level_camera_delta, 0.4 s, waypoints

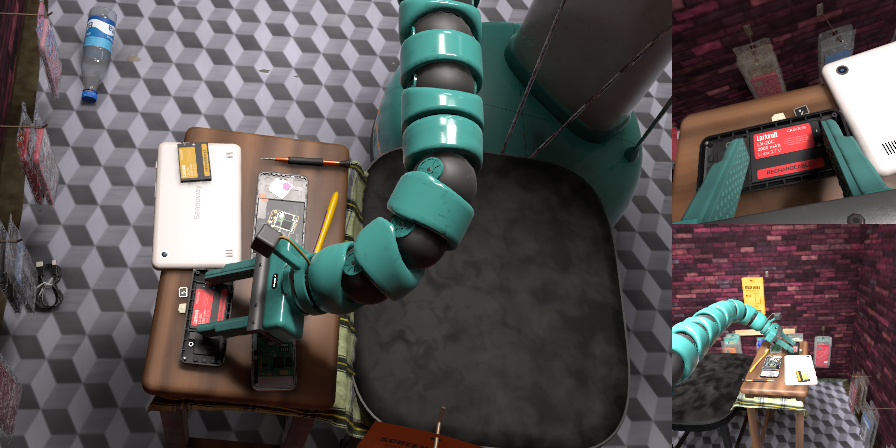R -26 921 379, -79 62 5, 7 0 100, 58. Camera 1455, 12 87 47, 99 -13 0

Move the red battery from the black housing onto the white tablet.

R499498499500500500498
